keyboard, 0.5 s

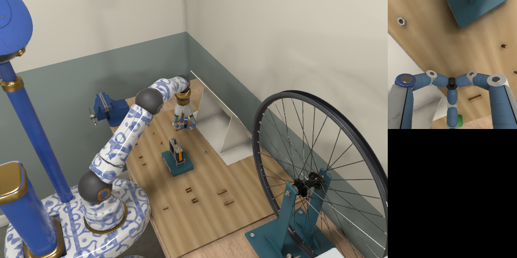R -85 1058 1219, 1 100 0, -82 1 57, 15, tips 0 -16 132, 13 7 132, -13 7 132. Base. Camera 1140, -3 66 75, 100 4 0

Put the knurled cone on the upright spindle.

> a21 r55 s91 x15
